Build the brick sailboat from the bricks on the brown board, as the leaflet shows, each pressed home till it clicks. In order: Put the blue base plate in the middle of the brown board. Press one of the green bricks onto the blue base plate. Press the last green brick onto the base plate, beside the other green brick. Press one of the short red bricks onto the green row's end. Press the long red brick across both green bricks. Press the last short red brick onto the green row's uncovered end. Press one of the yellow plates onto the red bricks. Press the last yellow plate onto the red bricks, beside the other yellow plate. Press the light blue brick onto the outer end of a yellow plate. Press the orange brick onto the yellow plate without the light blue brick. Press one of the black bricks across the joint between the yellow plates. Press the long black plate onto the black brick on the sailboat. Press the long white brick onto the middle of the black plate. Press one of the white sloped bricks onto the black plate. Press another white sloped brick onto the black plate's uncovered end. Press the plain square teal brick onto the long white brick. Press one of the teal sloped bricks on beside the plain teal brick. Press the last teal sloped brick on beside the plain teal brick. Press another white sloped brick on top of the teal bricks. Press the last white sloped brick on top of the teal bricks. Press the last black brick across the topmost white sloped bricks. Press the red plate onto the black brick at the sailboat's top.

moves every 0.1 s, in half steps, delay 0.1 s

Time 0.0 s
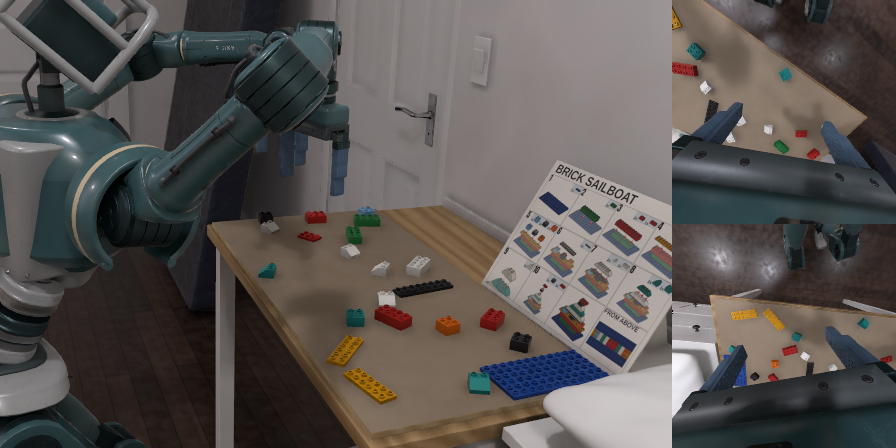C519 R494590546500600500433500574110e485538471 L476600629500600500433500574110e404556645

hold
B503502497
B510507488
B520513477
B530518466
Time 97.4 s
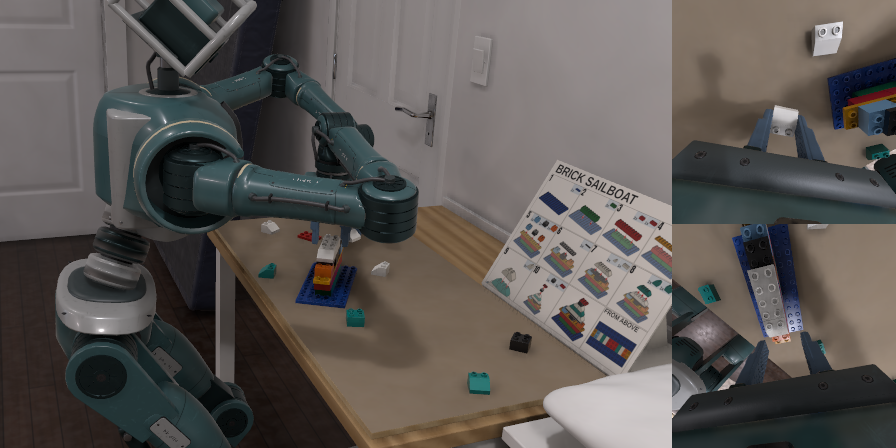C519 R504633596501600500599499489046e522591524 L515650655500600500441500420031e470572711

R534544433500488502500 L493480481500464500500e504478487
R532560435500488500500 L493480481500462500500
R529564442500490498500 L493482481500462502500
R524558451500492498500 L494482483500462502500
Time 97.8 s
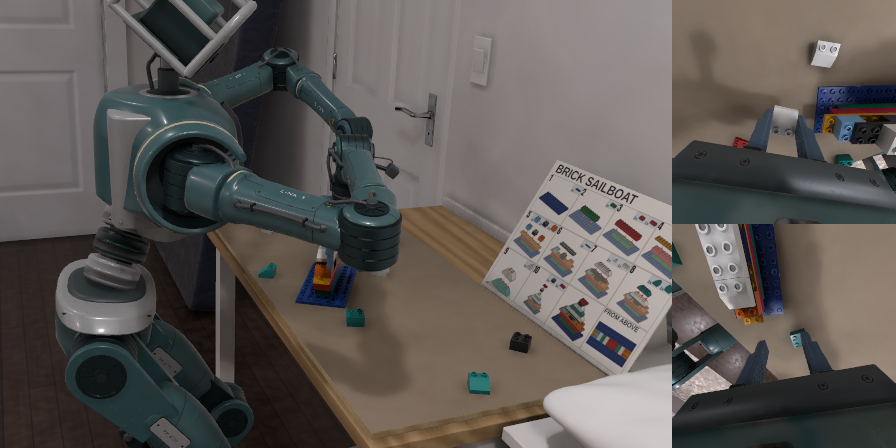C519 R511642581499600500600501499046e514596506 L513645651500600500465500406031e471568709

R518546465498494500500 L494482483500464500500
R511534478500496500500 L493482481500464500500
R507520489500498500500 L493482481500462500500
L493482481500462500500
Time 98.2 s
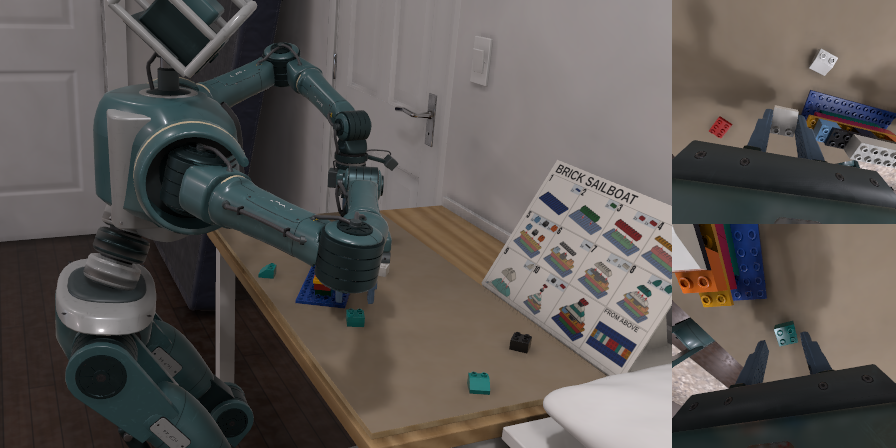C519 R515652573500600500600500504046e508599498 L512641647500600500492500400031e472565707

L493484481500464500500
L494486483500464500500
L494488483498464500500
L493490481498462500500
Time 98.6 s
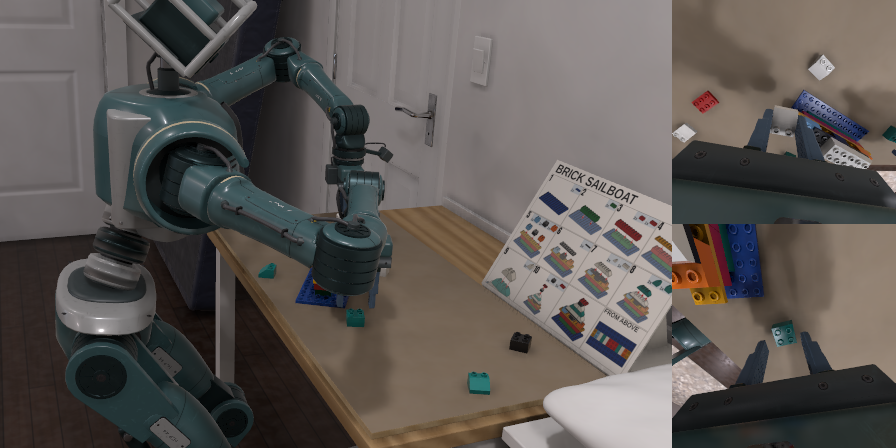C519 R515653573500600500600500504046e507600498 L510637643500600500521500402031e473562704

L493490481500462500500e504478483
L493490481500462500500
L493492481500464500500
L493492481500464500500
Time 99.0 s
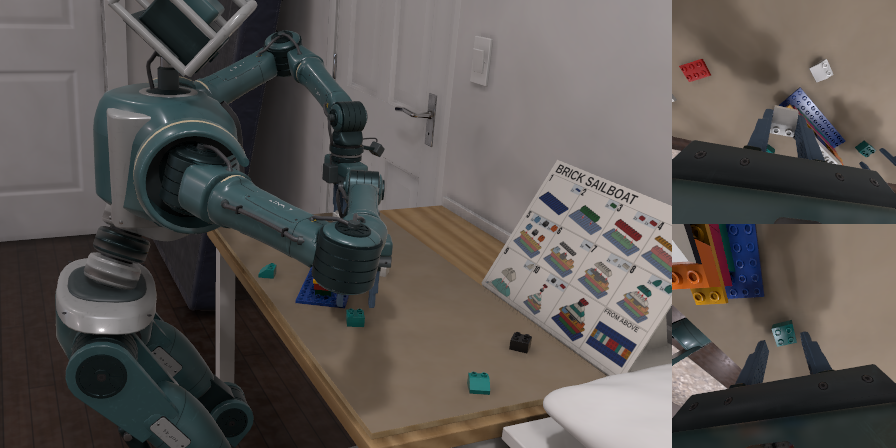C519 R515653573500600500600500504046e507599498 L509635639500600500548500412031e473558701

L493492481500462500500
L493492481500462500500
L494492483500464500500
L492492483500464500500
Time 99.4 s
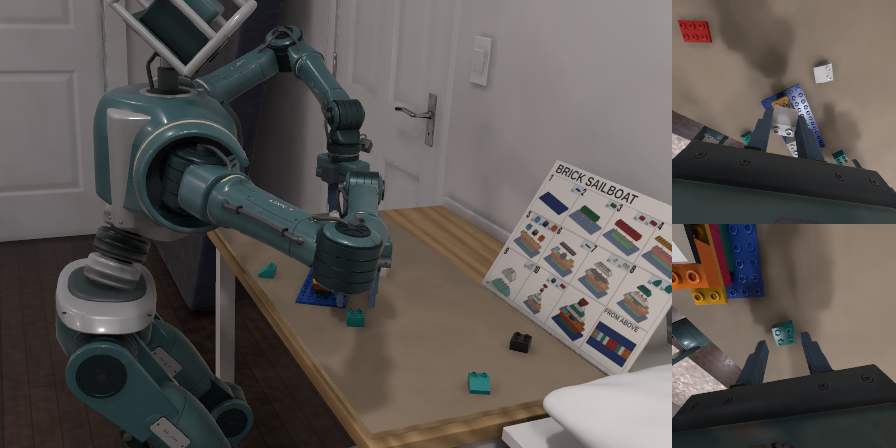C519 R515653573500600500600500504046e507599498 L508633635500600500571500429031e474555697

L491492481500462500500
L493494481500462500500
L493498481498462502500
L496500482498464500500
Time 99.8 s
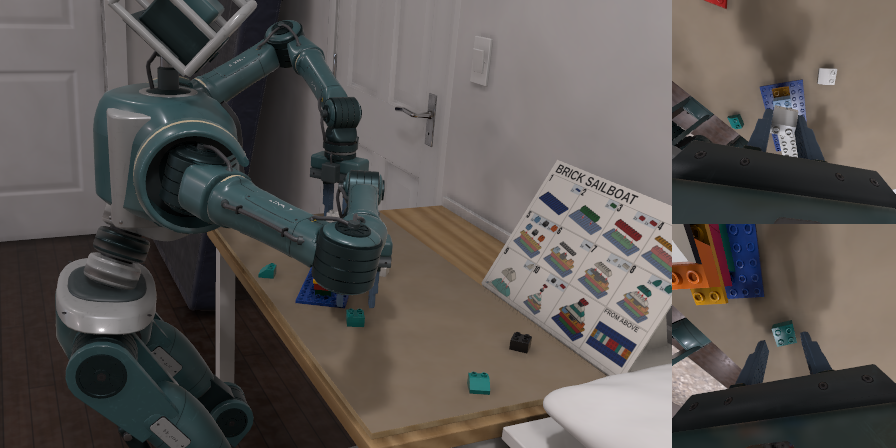C519 R515653573500600500600500504046e507599498 L506632630500600500588500452031e475552694

L496502484500466500500
L494506485500468500500
L494508487500476500500
L497508490500484500500e502492486
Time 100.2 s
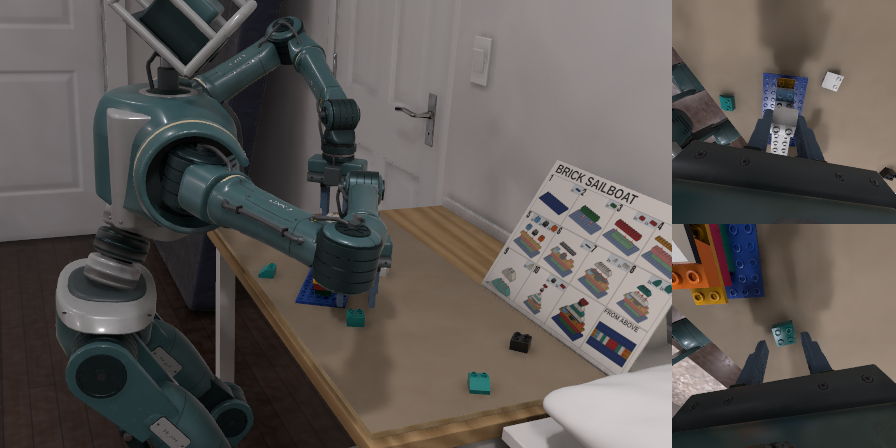C519 R515653573500600500600500504046e507599498 L505632627500600500597500477031e476550690

L499504496500492500500e499494490
hold
hold
L500500500
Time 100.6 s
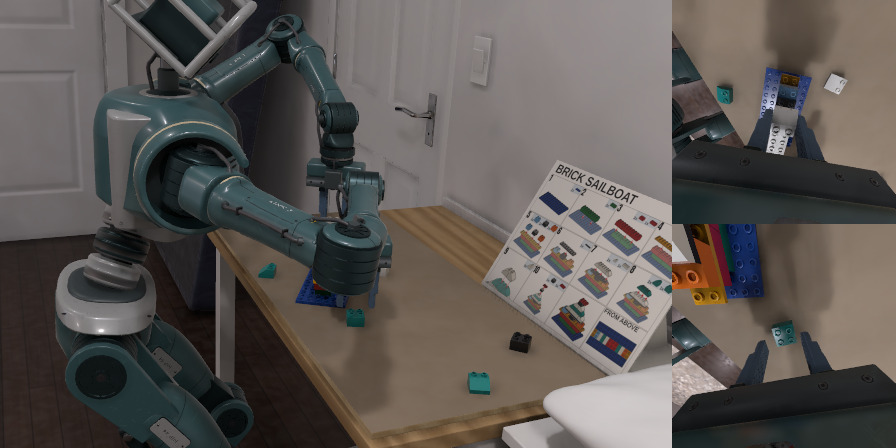C519 R515653573500600500600500504046e507600498 L505633626500600500599500484031e476549688

L500502500
L503508504
L503514506500498500500
L502524502
L500532498
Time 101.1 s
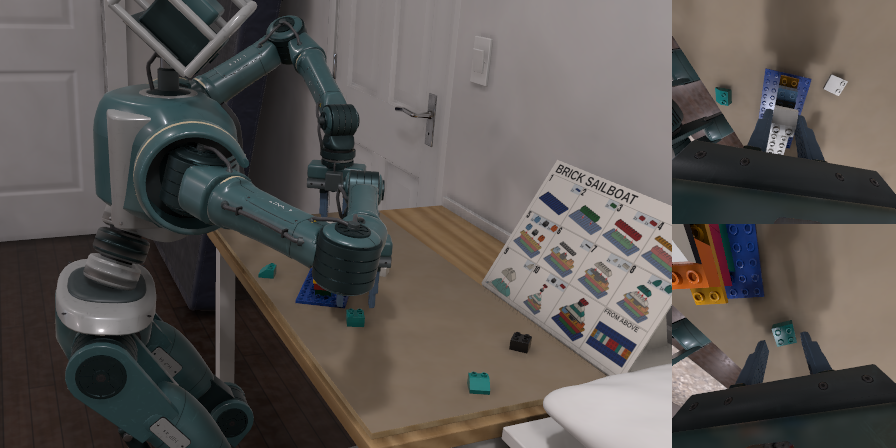C519 R515653573500600500600500504046e507600498 L505635626500600500599500485031e476550688

L500528498
L500516500
L500508498
L500506498
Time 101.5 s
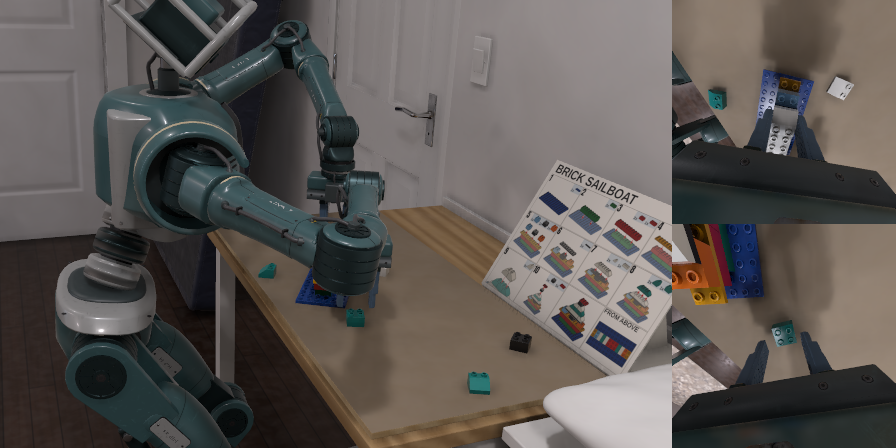C519 R515653573500600500600500504046e507600498 L505640626500600500599500485031e478552687

hold
hold
L500512498
L500518498
L500522498
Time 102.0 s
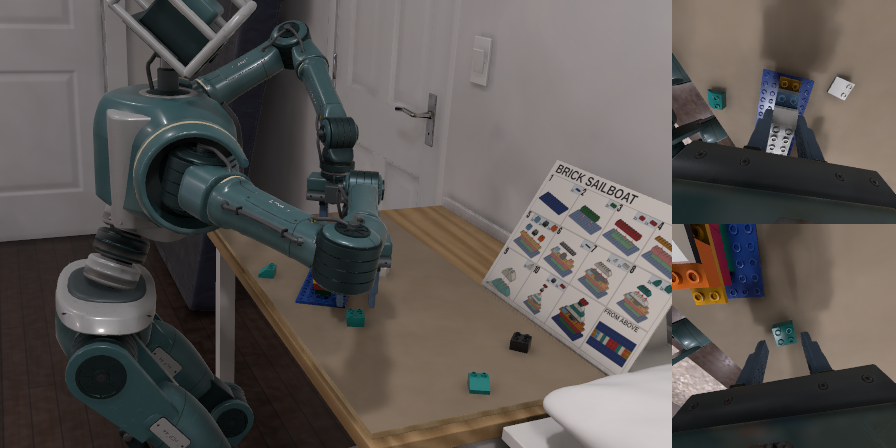C519 R515653573500600500600500504046e507600498 L505641626500600500599500485031e478552687

L500524498
hold
R502504500
R502522500500498500500 L500514498
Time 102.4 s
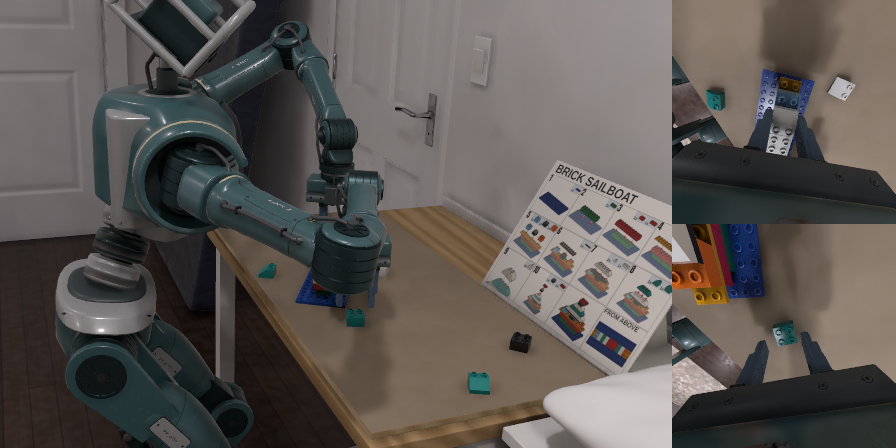C519 R515653573500600500600500504046e507600498 L505641626500600500599500485031e479552687

R504540501500496500493 L500504498
R502538502 L500502498
R500522500
R500510500 L500500500
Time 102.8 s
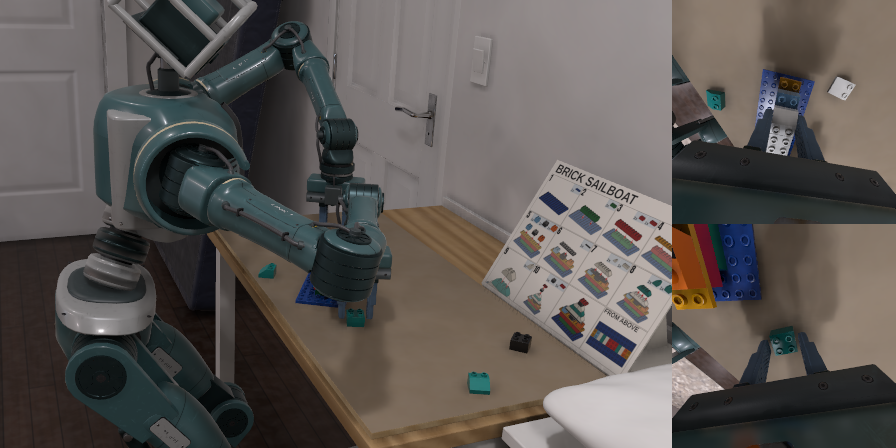C519 R515660573500600500600500506039e507602498 L505641626500600500599500485031e478552687

hold
hold
R500500500500500500482 L500500500500500502515
hold
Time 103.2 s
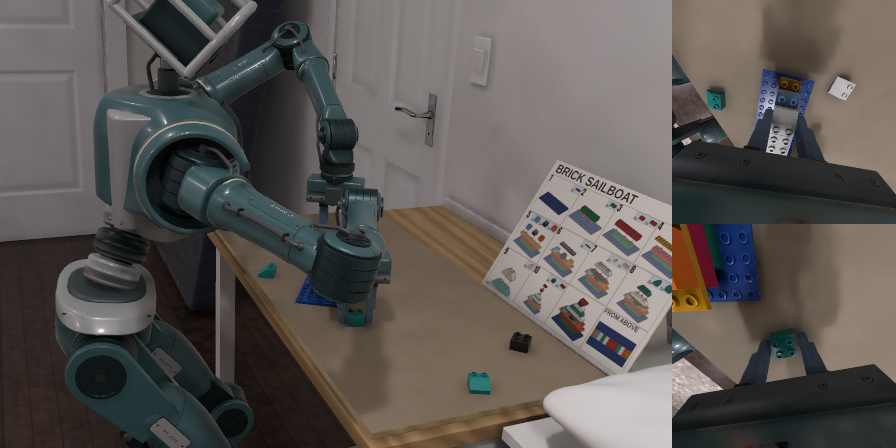C519 R515661573500600500600500506039e507603498 L505641626500600500599500485031e479552687

hold
hold
R500494500500500500490e502490500 L500496500
R500468500500500500490 L500472500
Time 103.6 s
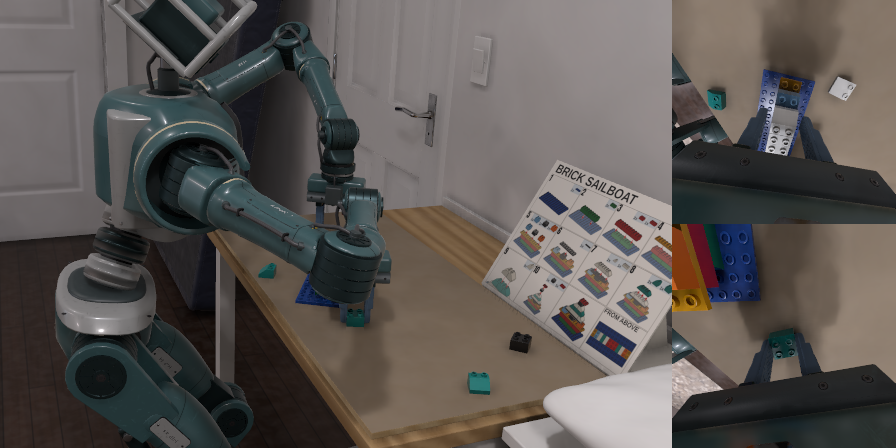C519 R515661573500600500600500506031e507603498 L505641626499600500599501485046e479552687

R498438502 L498448502500502498500
R494430513500502500500 L487450522500508498500
R490436530500504500500 L473468542500516500500
R488432546498506500500 L464482563500524500500
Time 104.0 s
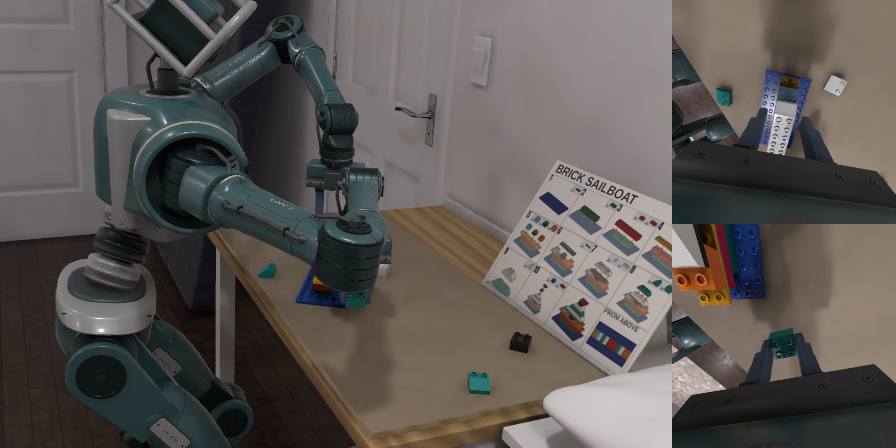C519 R515650574500600500600500505031e509598499 L504633627500600500598500482046e475549690

R483426555498508500500 L454492577500530500500
R480428561500510500500 L450504581500532500500
R477436568500510500500 L450514579500534500500
R474464580500510502500e538474590 L452520579502532502500
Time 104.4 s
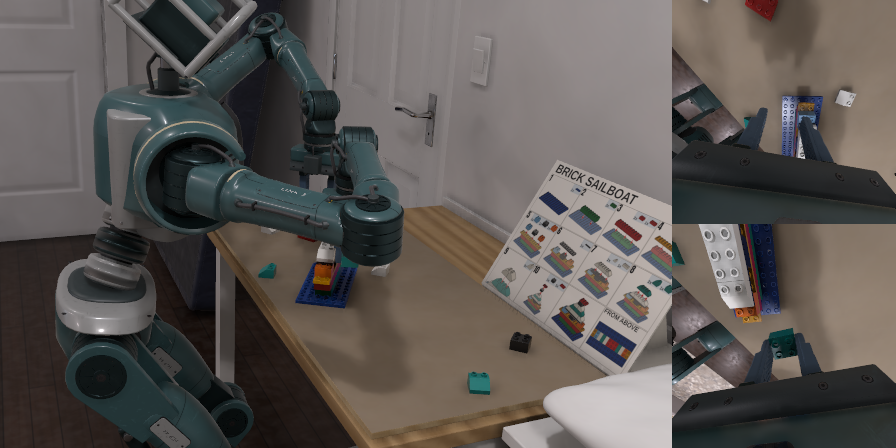C519 R511634585500600500600500500031e517592511 L494631643500600499593499462046e463550706

R471492590500512502500e531482601 L452524579502530502500
R473508590500512500500 L457528572500528500500
R476512578500510498500 L462530563500526500500
R481516557500508500500 L472528546502520500500
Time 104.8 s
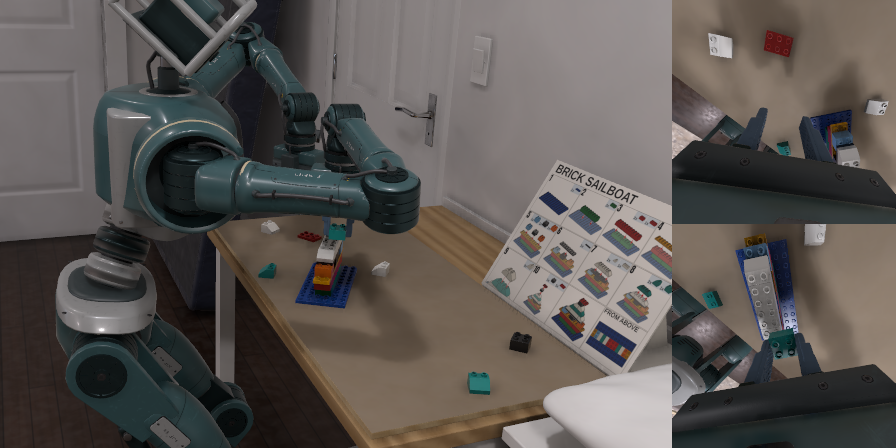C519 R506630604500600499600500491031e524588532 L484636660500600499581500441046e448558721

R489516538500506500500 L481524527502512500500
R494512519 L491514511
L499504504
R500500500
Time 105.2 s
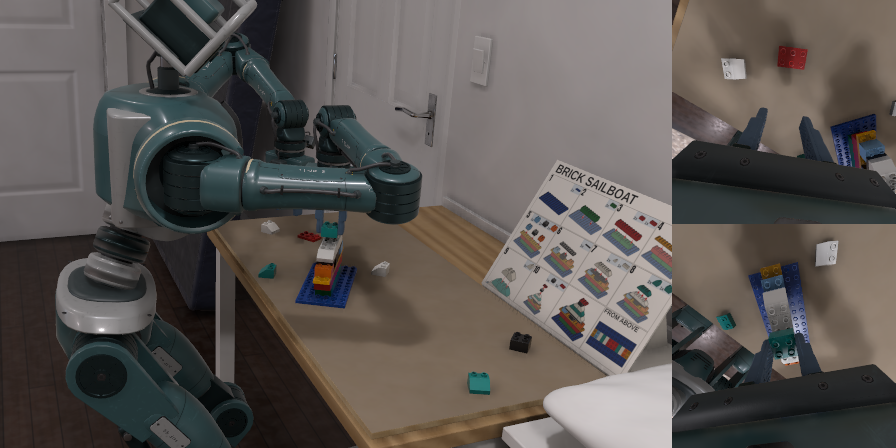C519 R503634613500600498599499486031e525589543 L479641666500600500575500433046e440563726

hold
hold
R502506500502500500500
R502512498
R502512498
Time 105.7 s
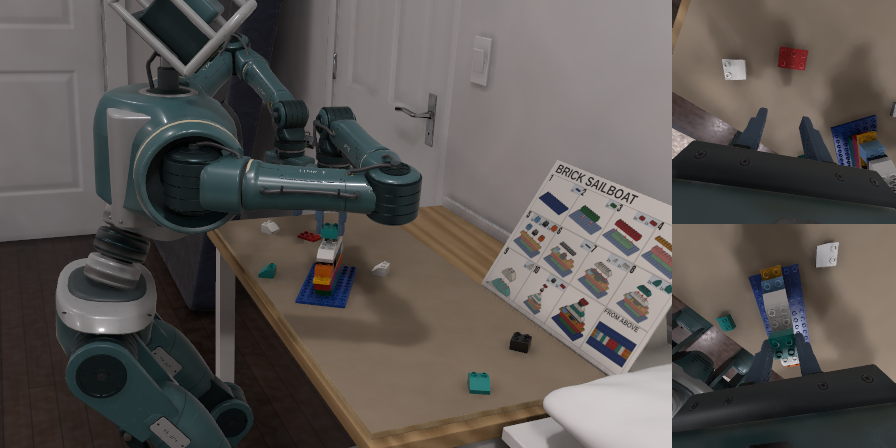C519 R503634613500600499599499487031e525590542 L479641667500600500575500434046e440563726

R502508500
R500506500
R500506498
hold
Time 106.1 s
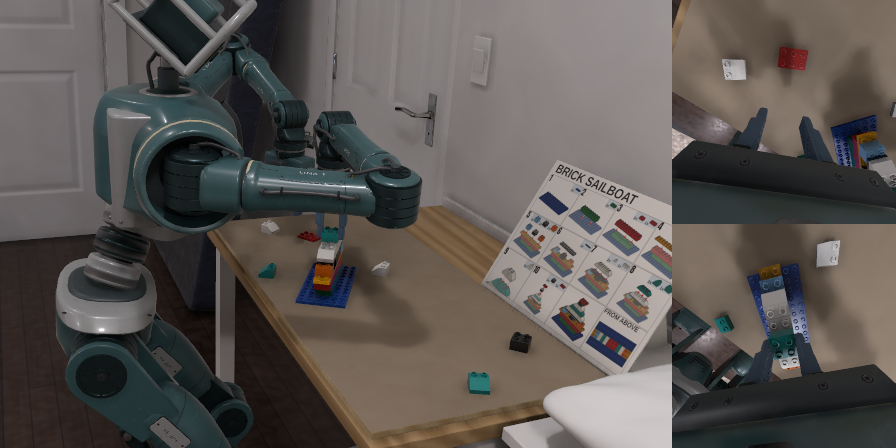C519 R503636613501600500599499487031e525591542 L480641667500600500575500434046e440563726

hold
R500512498
R500518498
R500522498
R500522498
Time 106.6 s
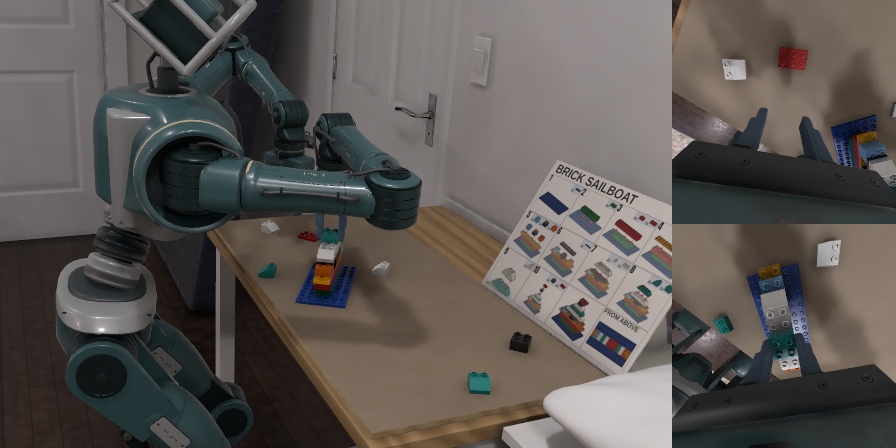C519 R503637613501600500599499487031e525591542 L479641667500600500575500434046e440563726

R500524498
R500522498
R500512498
R500502498
R500500498
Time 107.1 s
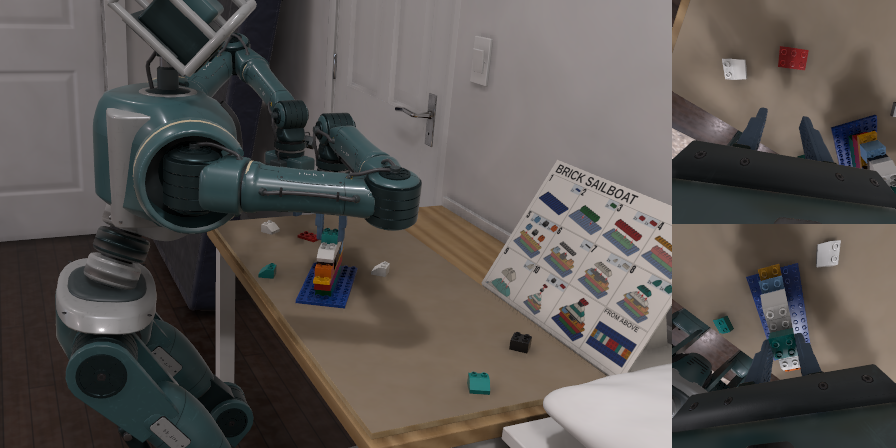C519 R503637613501600500599499487031e525591542 L479641667500600500575500434046e440563726

R500500498498500502515
hold
R500500500
hold
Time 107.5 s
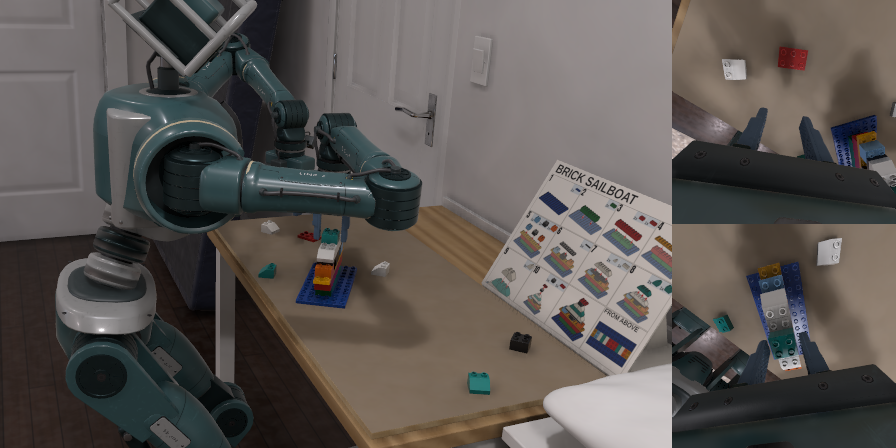C519 R503637613500600499599500486046e525591542 L480641667500600500575500434046e440563726

R500496500 L499500496500502500500
R500474500 L502496482500512500500
R502450498 L504492465500522500500
R515454476e498468470 L504496453500530500500
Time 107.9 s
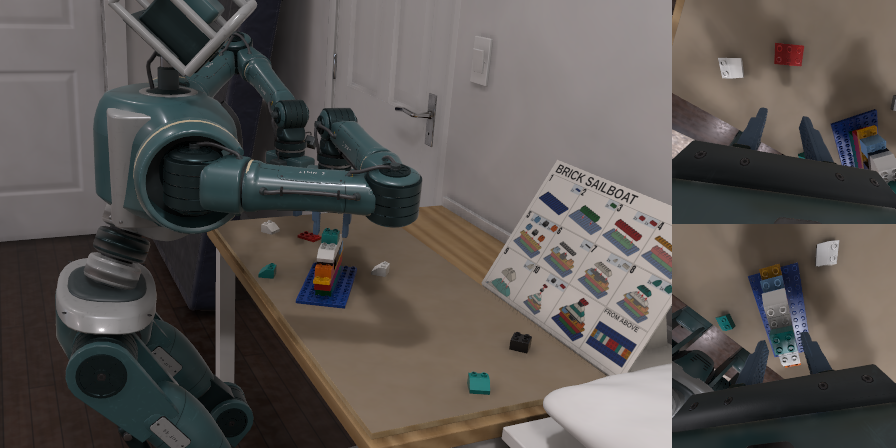C519 R503633613500600499599500486046e525590542 L480640664500600500571500429046e442563725

R530470452e492460439 L503504445500534500500
R545486430502498500500e485476413 L502508439500536500500
R554498418 L498510440500536500500
R555508414500496500500 L494512442498536500500
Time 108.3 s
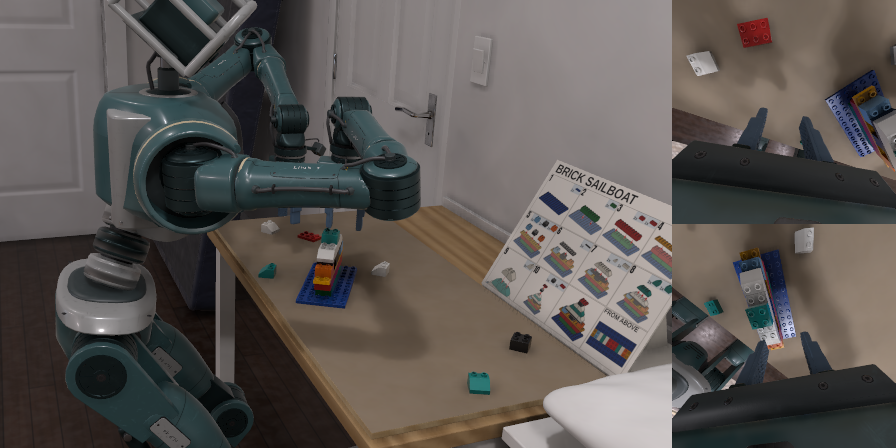C519 R511627601500600500599500487046e523583530 L480641652500600500550500414046e454559718

R555516414 L491514445498536500500
R555520414 L489516445500538500500
R557520412500498498500 L485518444500538500500
R557522412 L483520444500536500500
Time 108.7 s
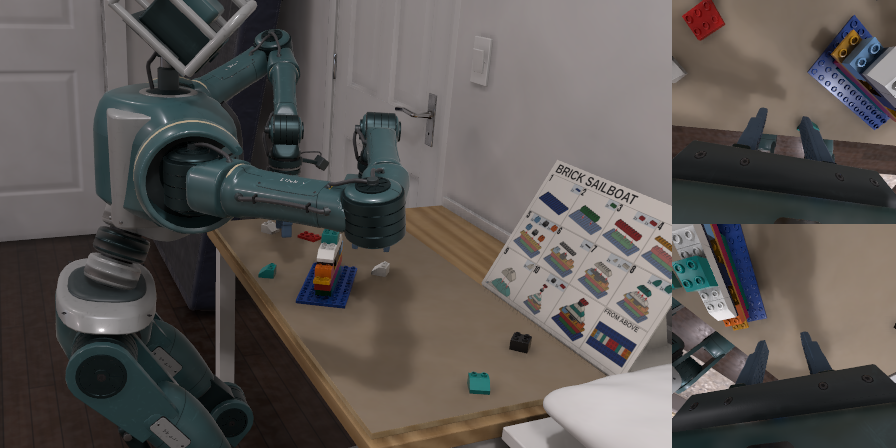C519 R523631582500600500599500489046e516587510 L478644640500600500524500403046e467559708

R555522414500496500500 L479522446500536500500
R554524416 L479522450498534500500
R555524414500498498500 L478522454498530500500
R556524416500498498500 L483522466500522500500e531508456
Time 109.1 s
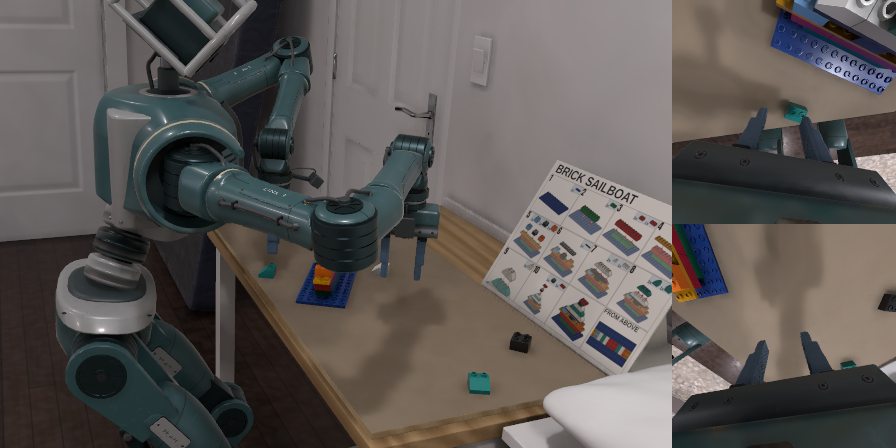C519 R535636563499600500600501491046e506590495 L474649628500600500497500400046e478561696

R556526416 L487520477500516500500e522506465
R556528416500496500500 L494512489
R556528416
R554530416
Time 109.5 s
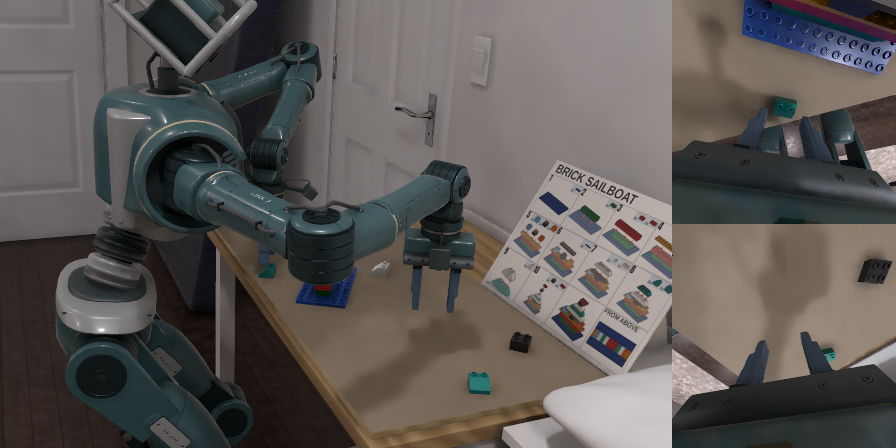C519 R547642544499600500600501494046e499592488 L471653624500600500488500401046e483562689

R554532416500498498500
R550532423
R546532432498498498500
R534530451498498498500
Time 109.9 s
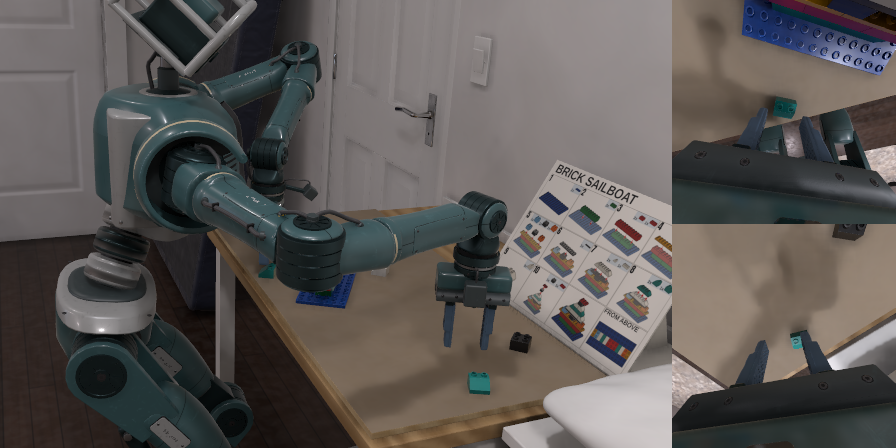C519 R558649526499600500600501495046e495593485 L471652624500600500488500401046e483562689

R522524467
R510514485
hold
hold
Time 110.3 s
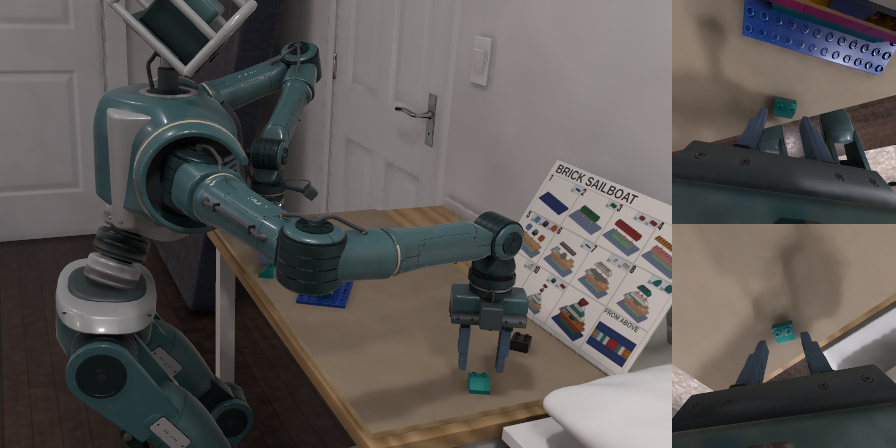C519 R562653520500600500600500496046e495595485 L472652624500600500488500401046e483562689

hold
L502524500
R500500500 L504544499500500500493
L502538500
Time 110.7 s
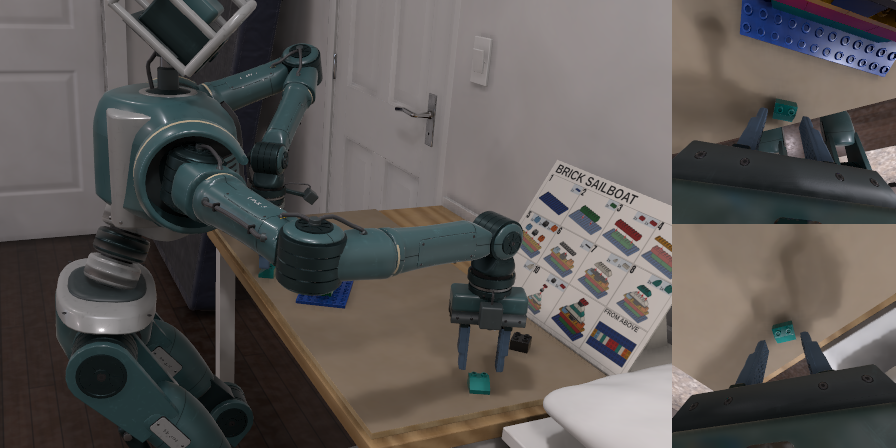C519 R562653520500600500600500496046e495595485 L472656624500600500488500401046e484564688

L500524500
hold
L500502500
hold
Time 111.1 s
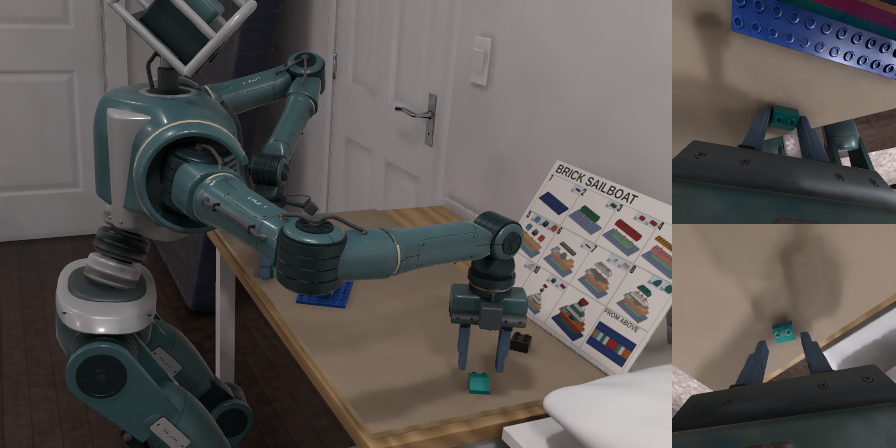C519 R562653520500600500600500496046e495595485 L472661624500600500488500401039e486568687

L500500500500500500482
hold
hold
hold
L500482500500500500490
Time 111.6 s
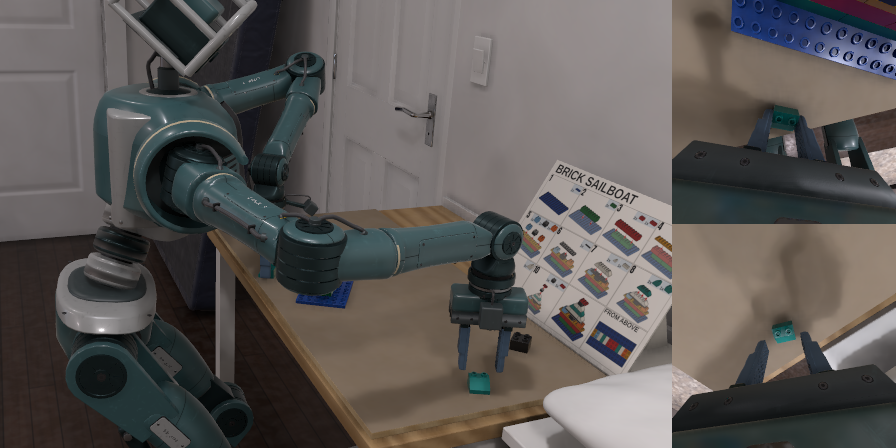C519 R562653520500600500600500496046e495595485 L472661624500600500488500401031e486568687

L500450500500500500490
L504440501500506500500
L510452501500516500500
L518462500500524502500
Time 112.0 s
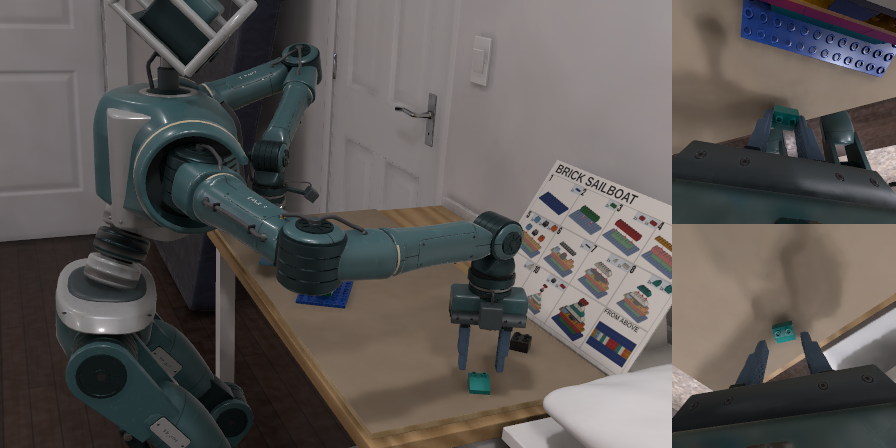C519 R562653520500600500600500496046e495595485 L472652624500600500486500401031e483563690

L522464499500530500500
L524466499500534500500e487484508
L526466499502536500500
L526468497500534500500
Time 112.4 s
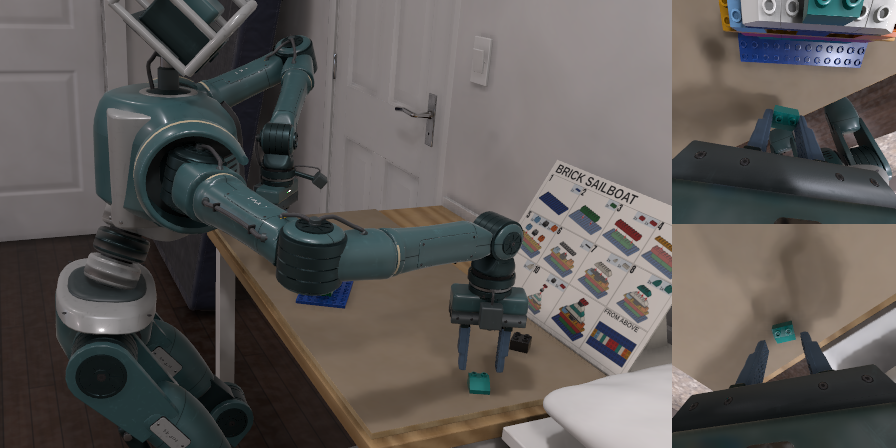C519 R562653520500600500600500496046e495595485 L477644624500600500465500406031e480559692

L524468499500534500500
L524470499500536500500
L524470497500536500500
L524470499500534500500
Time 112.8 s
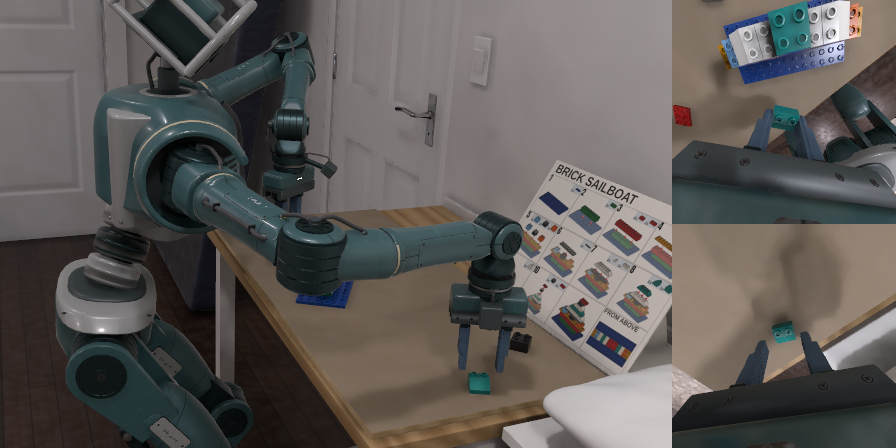C519 R562653520500600500600500496046e495595485 L482637623500600500441500419031e478558694

L524468499500534500500
L524470499500536500500
L526472499500536500500
L526476499500534500500
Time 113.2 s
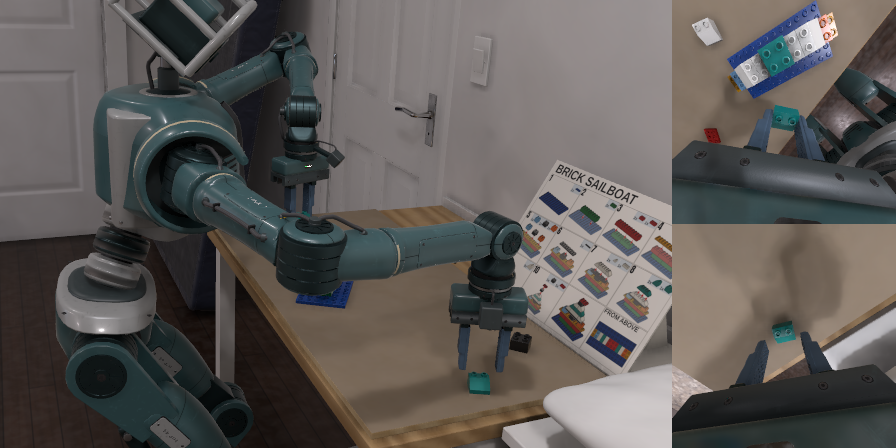C519 R562653520500600500600500496046e495595485 L488630623500600500422499438031e477558695

L524482499502534500500
L524490497502536500500
L524498497500534500500
L526500499500534500500
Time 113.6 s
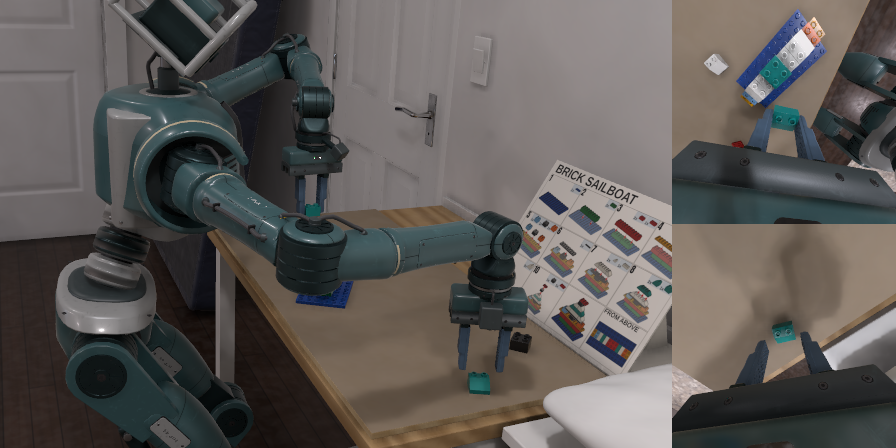C519 R562653520500600500600500496046e495595485 L493626623499600500408500461031e478559695

L524502499500536498500
L524504499500536498500e505508495
L526504499500534500500e505508495
L524504497500534500500e507510495
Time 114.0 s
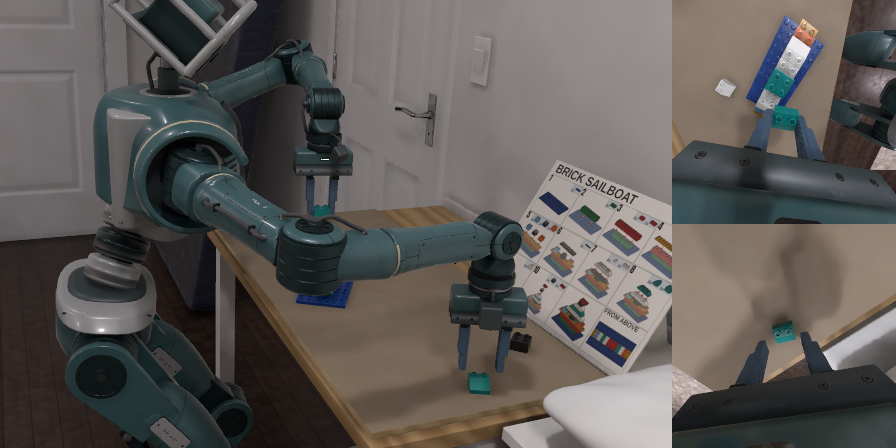C519 R562653520500600500600500496046e495595485 L498626622500600500401500486031e480562694

L522506497500532500500
L518506500500526500500
L514508500500518500500
L510508499500512500500
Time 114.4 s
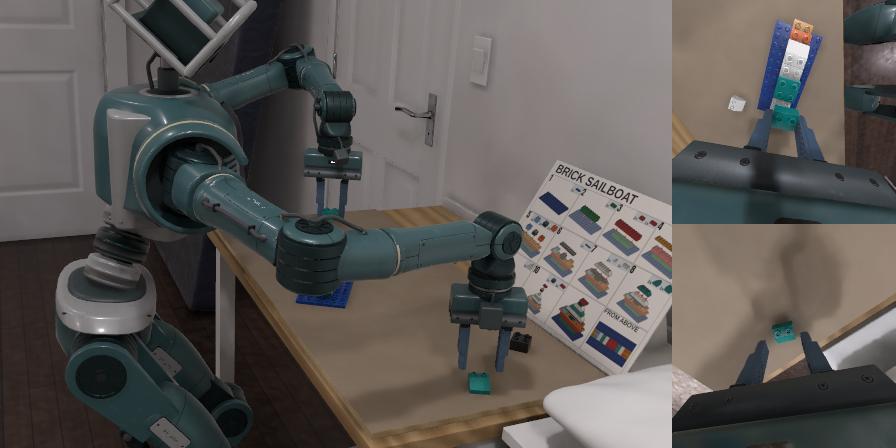C519 R562653520500600500600500496046e495595485 L503627622499600500400499510031e482565693

L504504499
hold
hold
hold
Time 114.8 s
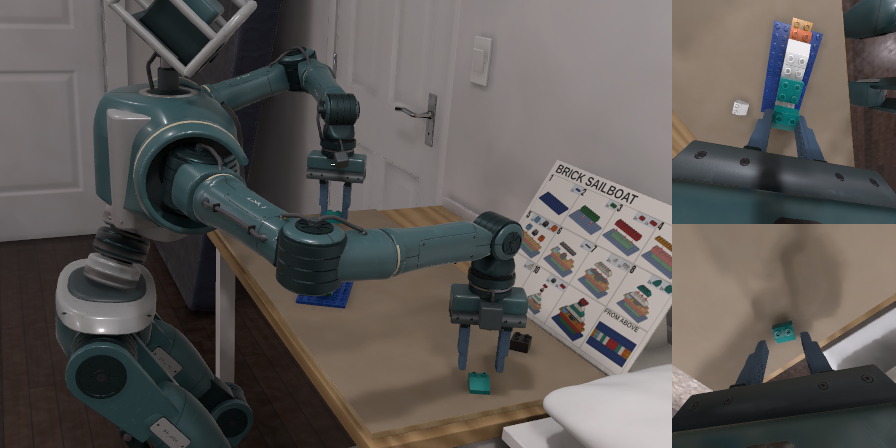C519 R562653520500600500600500496046e495595485 L505628622499600500401499515031e482566693

L500508500498500500500
L500516502
L498526502
L500532498
L500528498
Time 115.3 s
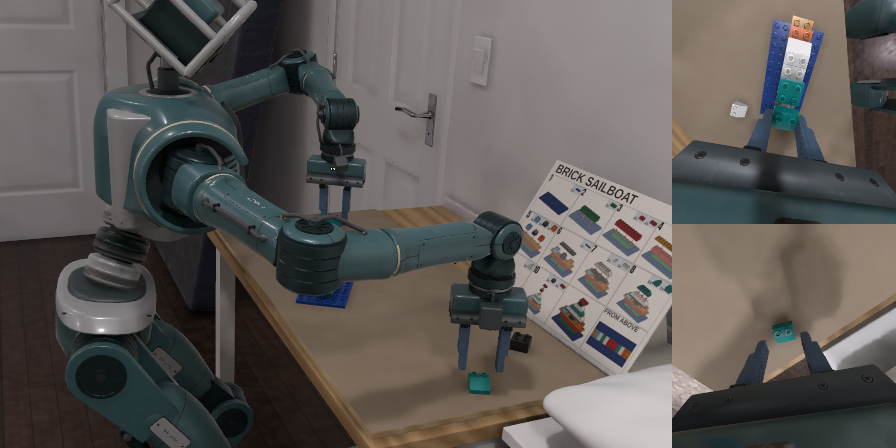C519 R562653520500600500600500496046e495595485 L504632622499600499401499515031e482568693

L500516498
L500508498
L500506498
hold
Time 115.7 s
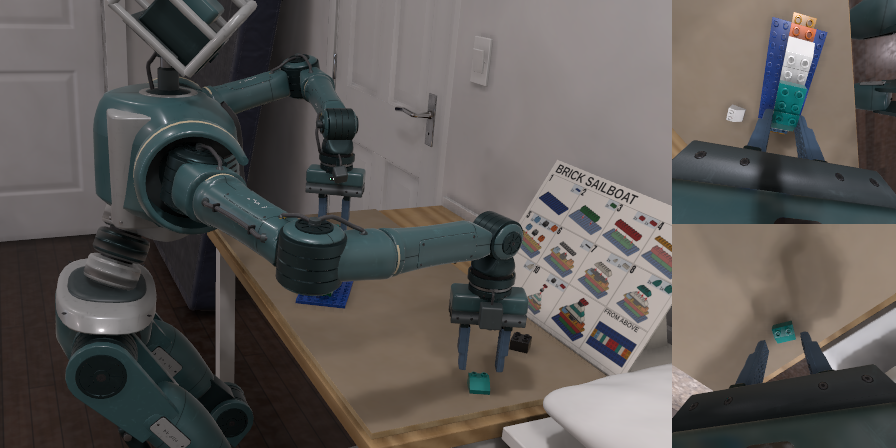C519 R562653520500600500600500496046e495595485 L504636622499600499401499515031e483570693

hold
L500512498
L500520498
L500522498
L500524500
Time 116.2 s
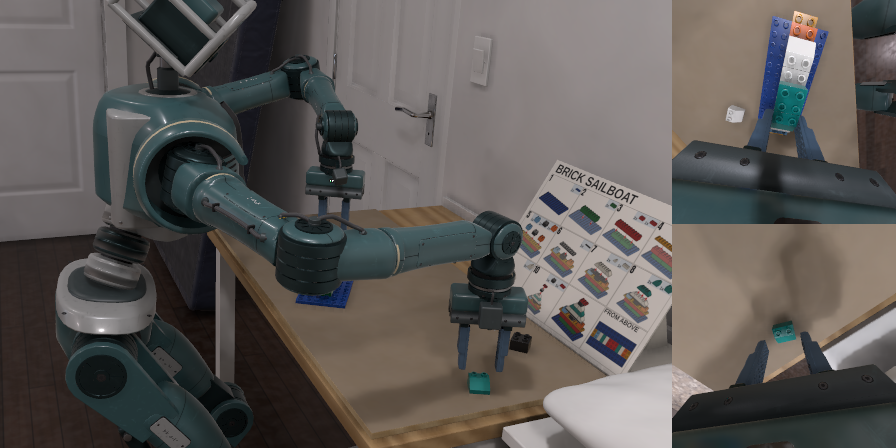C519 R562653520500600500600500496046e495595485 L504637622500600500401500515031e484570693

hold
R502506500
R502524500500498500500 L500514500
R504542499500496500493 L500504500
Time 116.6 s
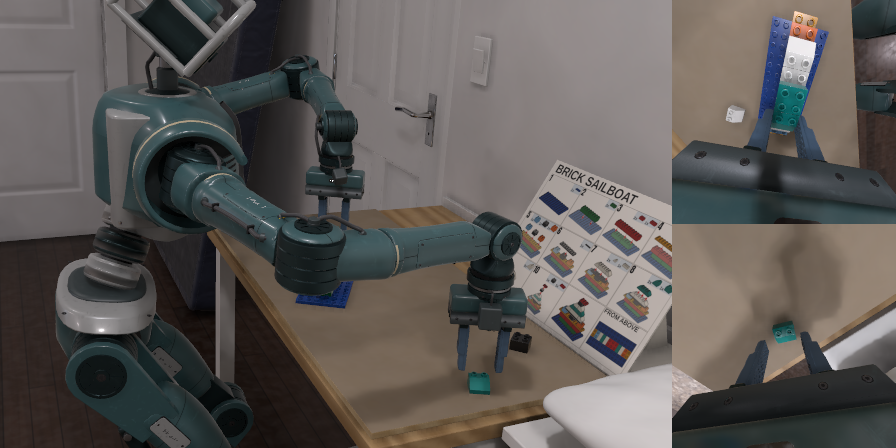C519 R562654520500600500600500496046e495595485 L504637622500600499401500515031e484570693

R502540500 L500502498
R500526500
R500512500
hold
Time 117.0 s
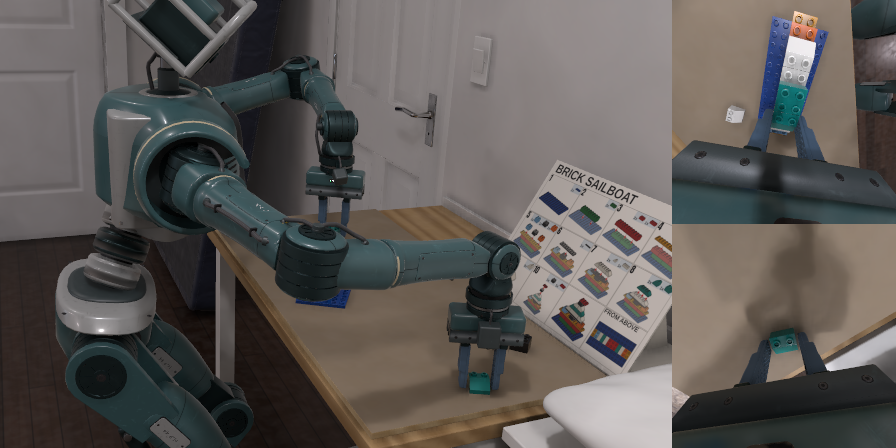C519 R562661520500600500600500497039e496597486 L504637622499600499401500515031e484570693

hold
R500500500500500500482 L500502500498500500515
hold
L500500500
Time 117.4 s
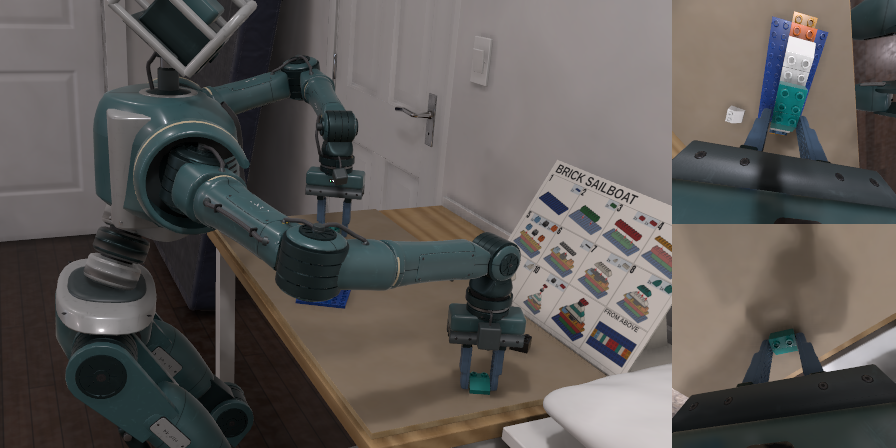C519 R562661520500600500600500497031e496597486 L504637621499600499401500515040e484570693

hold
R500494500500500500490 L500494500
R500466500500500500490 L500472500
R498440502 L499448504500498500500
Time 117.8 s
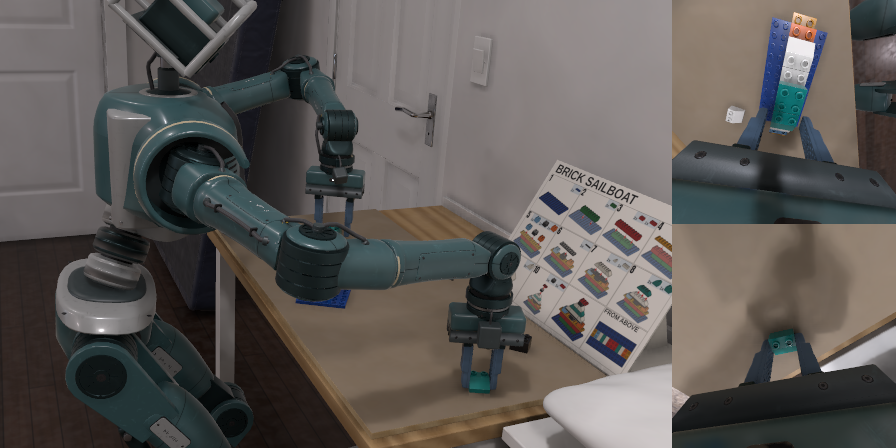C519 R562660520500600500600500497031e496597486 L504636621499600499401499515046e483570693

R483440522 L489450522502490500500
R467454545500502502500 L479468539502480500500e470476534
R452462565500504502500 L471484554500474500500e460482548
R442462580e502484500 L466496565500468502500
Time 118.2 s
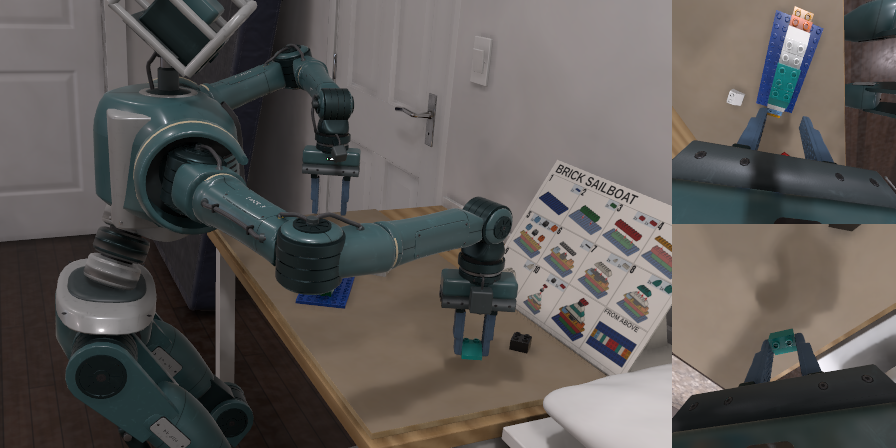C519 R558648527500600500600500496031e495594485 L501626627500600499400500505046e479565697

R438464585500502500500 L463508569500466502500
R439468587500504502500 L463518571500466500500
R439472587500504502500 L463522569500466500500
R437472589 L463524569502464500500
